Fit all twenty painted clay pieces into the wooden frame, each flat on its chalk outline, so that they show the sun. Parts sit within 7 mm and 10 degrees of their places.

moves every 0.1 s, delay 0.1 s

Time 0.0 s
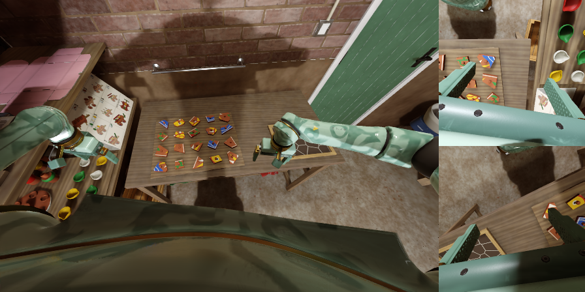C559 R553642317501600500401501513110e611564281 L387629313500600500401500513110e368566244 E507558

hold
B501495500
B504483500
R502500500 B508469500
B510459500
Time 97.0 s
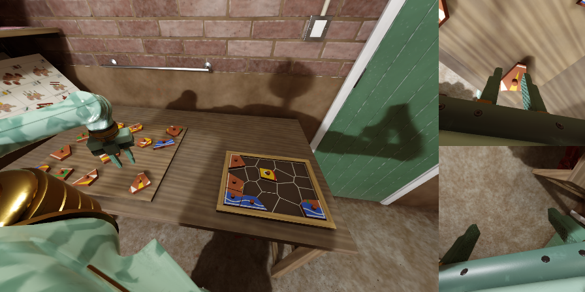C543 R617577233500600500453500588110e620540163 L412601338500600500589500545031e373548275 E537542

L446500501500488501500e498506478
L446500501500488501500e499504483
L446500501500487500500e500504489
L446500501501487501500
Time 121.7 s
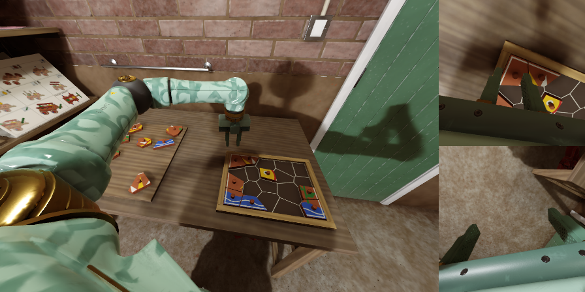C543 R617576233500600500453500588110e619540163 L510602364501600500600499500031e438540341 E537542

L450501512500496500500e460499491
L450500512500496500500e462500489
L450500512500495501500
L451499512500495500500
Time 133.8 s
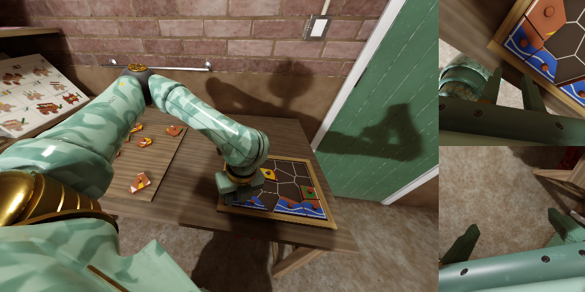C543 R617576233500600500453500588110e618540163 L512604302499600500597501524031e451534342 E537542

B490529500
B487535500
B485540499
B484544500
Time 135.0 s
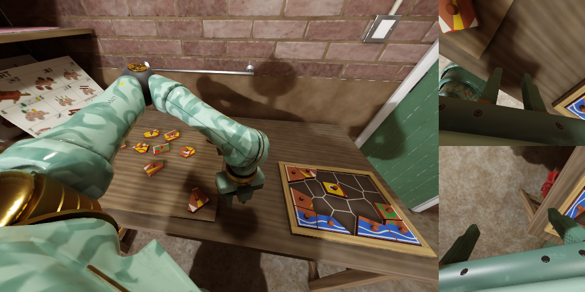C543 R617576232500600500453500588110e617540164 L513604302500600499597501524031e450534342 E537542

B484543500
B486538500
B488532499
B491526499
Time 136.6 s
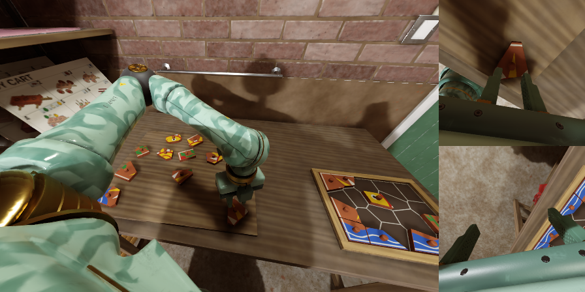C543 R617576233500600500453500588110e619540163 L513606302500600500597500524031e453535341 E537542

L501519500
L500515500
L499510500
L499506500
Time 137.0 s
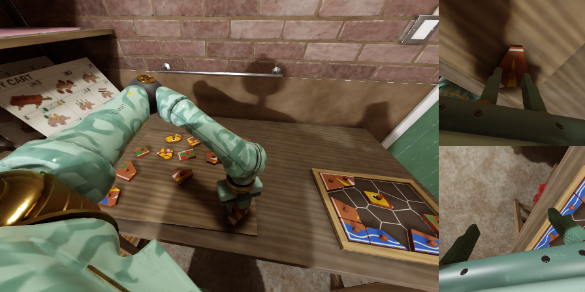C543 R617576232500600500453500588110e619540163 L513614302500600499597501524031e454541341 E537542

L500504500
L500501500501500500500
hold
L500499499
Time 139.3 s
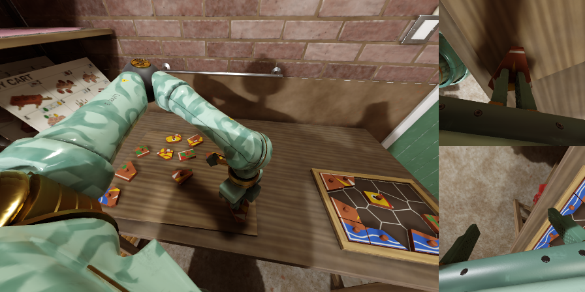C543 R617576232500600500453500588110e619540163 L514604300500600500569500572012e457529340 E537542

L507497493500482500500
L507499493500482500500
L506499494500483500500
L504499496500486500500
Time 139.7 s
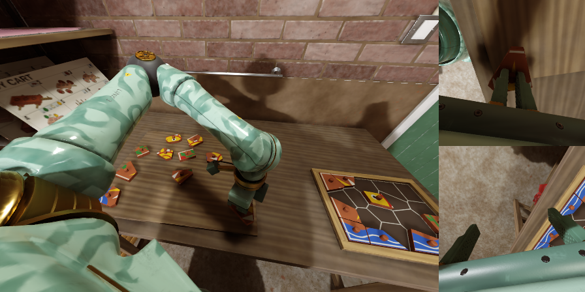C543 R617576232500600500453500588110e619540163 L517604297500600500547500589012e462526339 E537542

L503499497500490500500
L501499498500494500500
hold
hold
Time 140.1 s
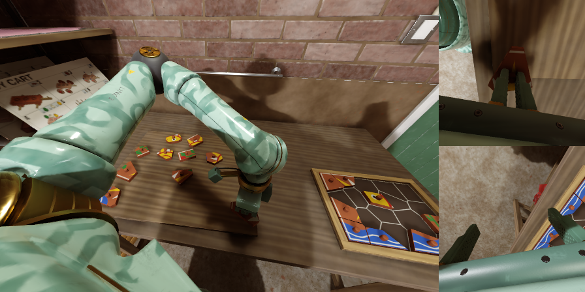C543 R617576232500600500453500588110e619540163 L518603296500600500534500594012e463525339 E537542

hold
hold
B502498500
B505496500
B508493500
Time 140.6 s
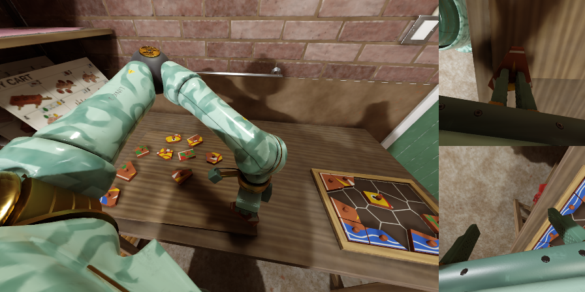C543 R617576233500600500453500588110e620540163 L519603297500600500535500594012e464525339 E537542

B510491500
B512489500
B514487500
B516485500
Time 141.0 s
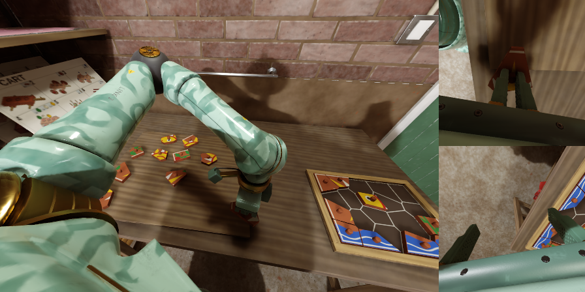C543 R617576232500600500453500588110e620540163 L518603296500600500535500594012e464525339 E537542

B518484500
B520482500
B522480500
B524479500
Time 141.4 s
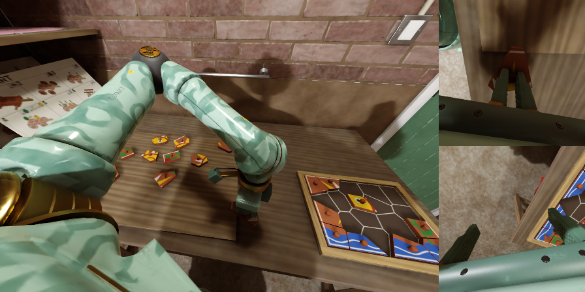C543 R617576232500600500453500588110e620540163 L518603296500600500535500594012e464525339 E537542

B525478500
B525477500
B526476500
B527476500
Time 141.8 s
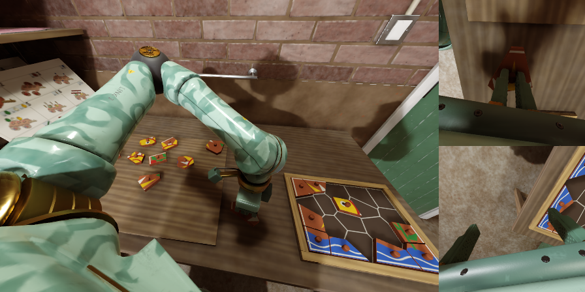C543 R617576232500600500453500588110e620540163 L518603296500600500535500594012e464525339 E537542

B528475500
B528475500
B528475500
B527476500
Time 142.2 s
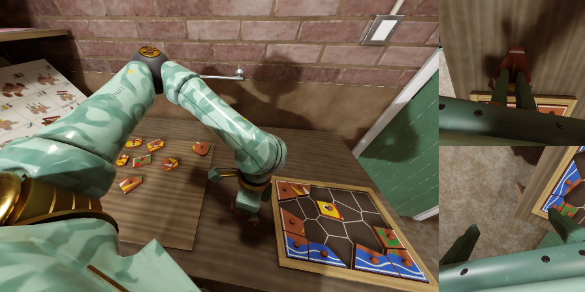C543 R617576232500600500453500588110e619540163 L518603296500600500535500594012e463525339 E537542

B527476500
B526476500
B525477500
B524478500
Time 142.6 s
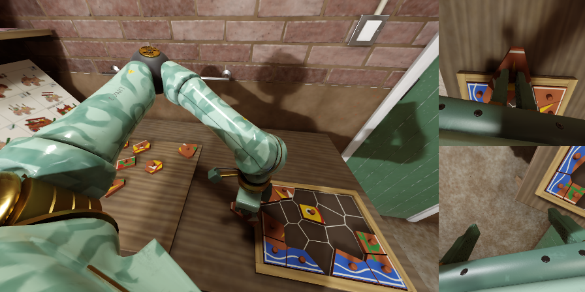C543 R617576232500600500453500588110e619540163 L518603296500600500535500594012e463525339 E537542

B523480500
B521481501
B520483500
B518484500
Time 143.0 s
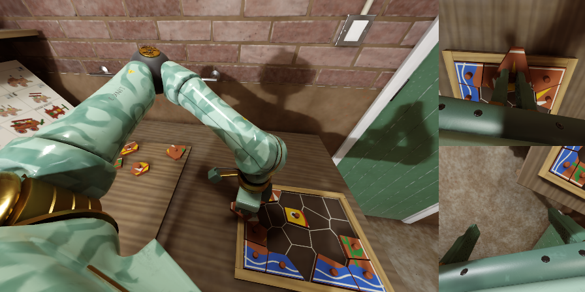C543 R617576232500600500453500588110e619540163 L518603296500600500535500594012e463525339 E537542

B515486500
B513488500
L499499499 B511490500
B509492500
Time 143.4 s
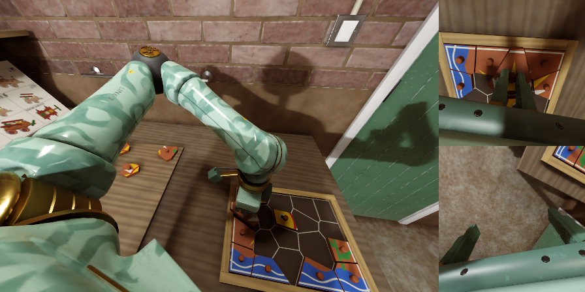C543 R617576233500600500453500588110e619540163 L518603296500600500535500594012e463525339 E537542

B506494500
B504497500
hold
hold
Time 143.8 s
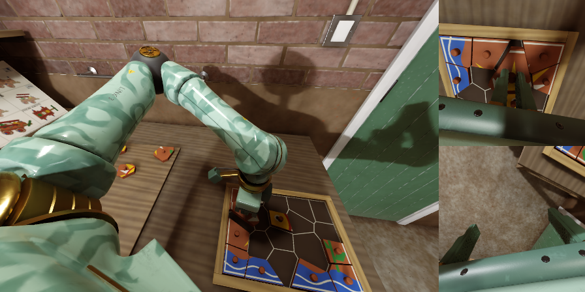C543 R617576233500600500453500588110e619540163 L518603296500600500535500594012e463525339 E537542

hold
hold
hold
hold
L501505500
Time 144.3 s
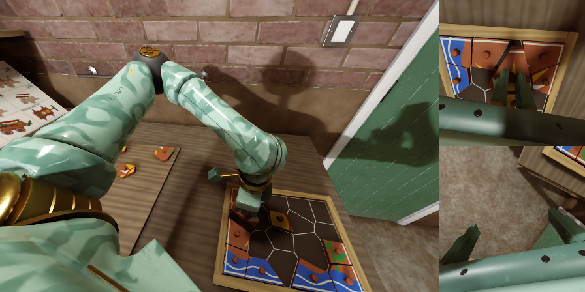C543 R617576232500600500453500588110e619540163 L518603296500600500535500594012e463525339 E537542

L503511500
L502514501
L501514501
L500511500
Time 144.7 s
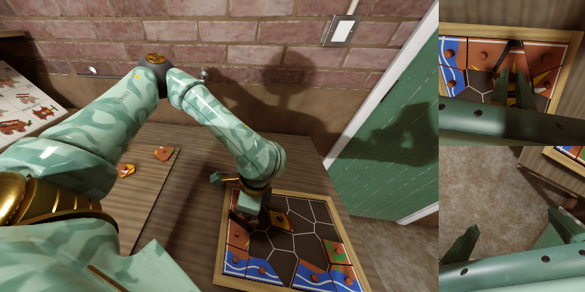C543 R617576232500600500453500588110e619540163 L519609297499600500535500594012e465529339 E537542

L500507499
L499504499
L499502500
hold
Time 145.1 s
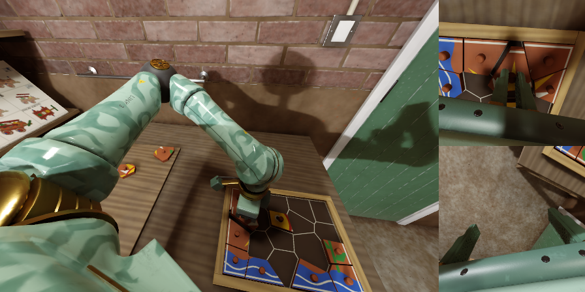C543 R617576232500600500453500588110e619540163 L519612297500600500535500594012e466531339 E537542

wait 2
L499500499
L498501499
L498501499
L498501499
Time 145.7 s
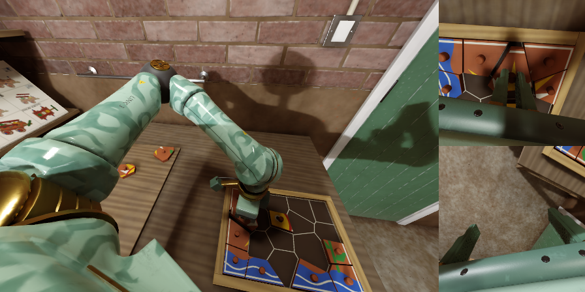C543 R617576232500600500453500588110e619540163 L519612297500600500535500594012e465531339 E537542

L498502499
L499504500
L500505500
L499505500
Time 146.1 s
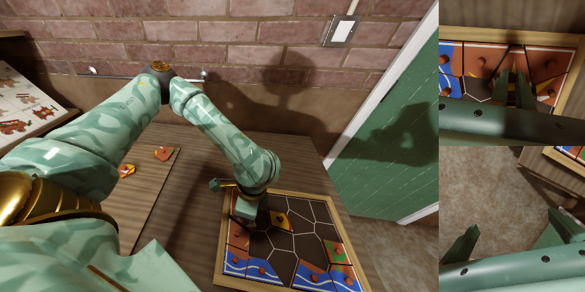C543 R617576232500600500453500588110e619540163 L519614296500600500535500594012e466533339 E537542

L498504499
L498504500
L499504500
L500503500
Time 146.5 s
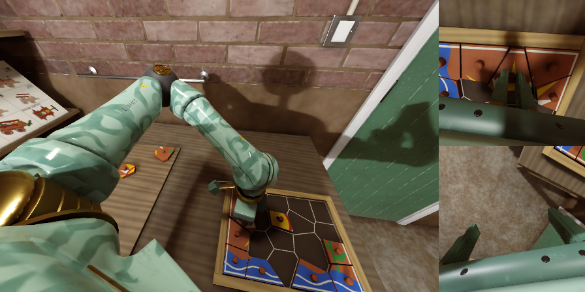C543 R617576232500600500453500588110e619540163 L518616297500600500535500594012e465534340 E537542

L500502499
L499502499
L499502500
L500499500
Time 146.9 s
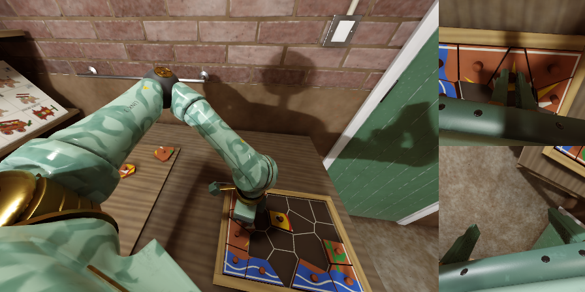C543 R617576233500600500453500588110e619540163 L518617296500600500535500594012e466535340 E537542

hold
hold
hold
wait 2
L499500500500500500519
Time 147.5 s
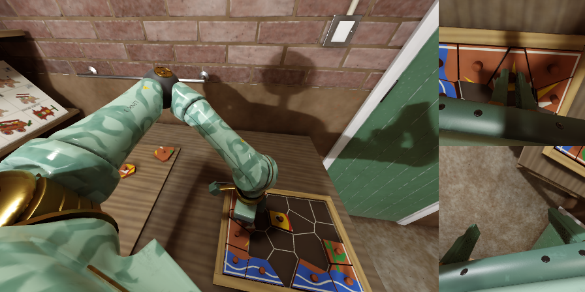C543 R617576232500600500453500588110e619540163 L518617296500600500535500594012e466535340 E537542

hold
hold
hold
L500497499
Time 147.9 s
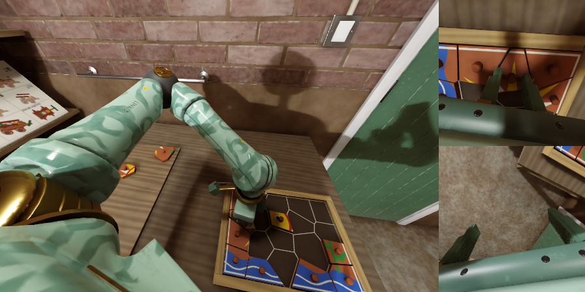C543 R617576232500600500453500588110e619540163 L518617297500600500535500594031e466535340 E537542

L499489499
L498481501500499500500
L495473506500496499500
L489469513500491500500
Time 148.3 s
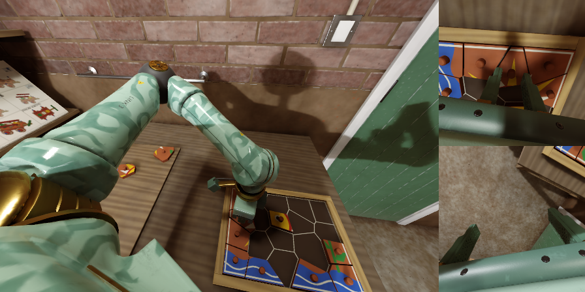C543 R617576232500600500453500588110e619540163 L517609298500600500532500595031e462529340 E537542

L479474523500486500500
L472483532500483500500
L467492536500482500500
L466498537500482500500
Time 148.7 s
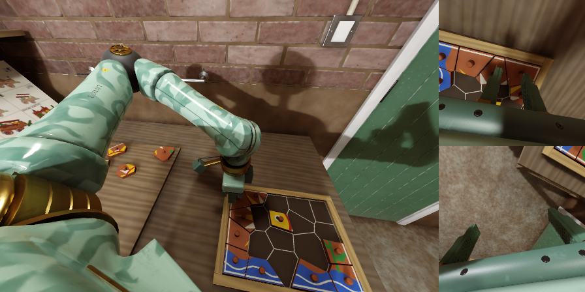C543 R617576232500600500453500588110e619540163 L506601310501600500509500600031e442525339 E537542

L464500535500481501500
L461500532500481501500
L459500529500482501500
L457501527500482501500
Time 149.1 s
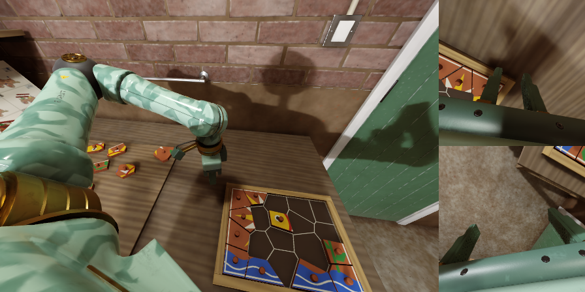C543 R617576232500600500453500588110e619540163 L490601325501600499481501598031e419529334 E537542

L455501524500481501500
L453501520500481501500
L452501516501482501500
L451501513501482501500
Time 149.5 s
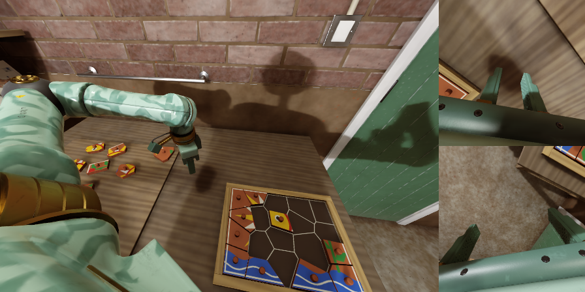C543 R617576232500600500453500588110e619540163 L471601334501600500455501589031e398538322 E537542

L450501510500481501500
L449501508500481501500
L449501507500481501500
L449501507500481501500
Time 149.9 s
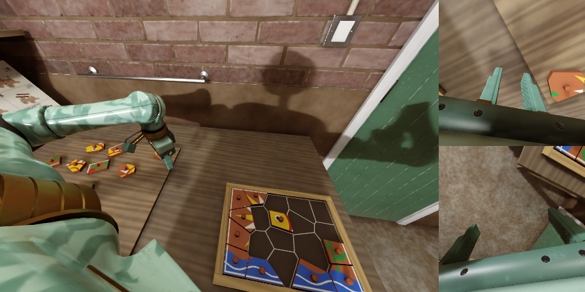C543 R617576232500600500453500588110e619540163 L449601338501600500432501573031e384550304 E537542

L449501506500482501500
L448500506500482501500e486515463
L448500507500481501500e489513466
L449501507500481501500e493510472
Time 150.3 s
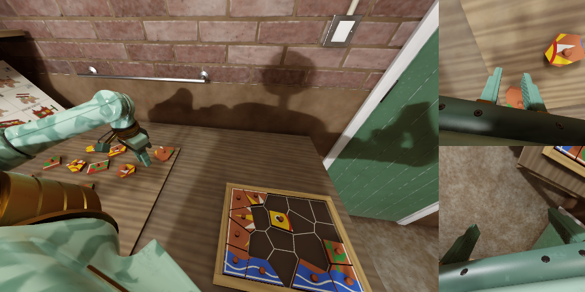C543 R617576233500600500453500588110e619540163 L428601341502600500415501552031e377557288 E537542

L449501506500482502500e494506475
L448500506500482502500e496505479
L448500507500481501500e497503483
L448501507500481501500e498502487
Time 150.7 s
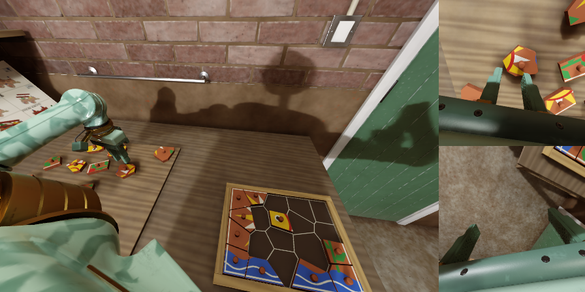C543 R617576233500600500453500588110e620540163 L406602344501600500404501527031e375560279 E537542

L448501507500481501500e499503490
L450501506500481501500e500504494
L455503505500481501500e500502497
L462505505500482502500
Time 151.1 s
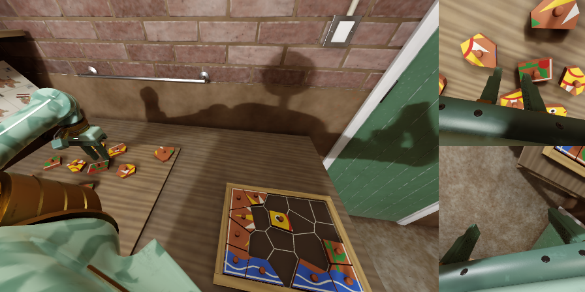C543 R617576233500600500453500588110e620540163 L386602347502600500400502499031e375561275 E537542

L473506504500486502500
L484506502500490501500
L492503501500494501500
hold
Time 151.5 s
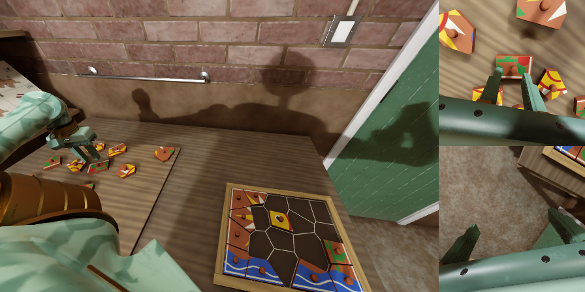C543 R617576233500600500453500588110e620540163 L378605348501600500401501483031e375561275 E537542

hold
L499501500
L498507501e502507502
L497513502e503510503
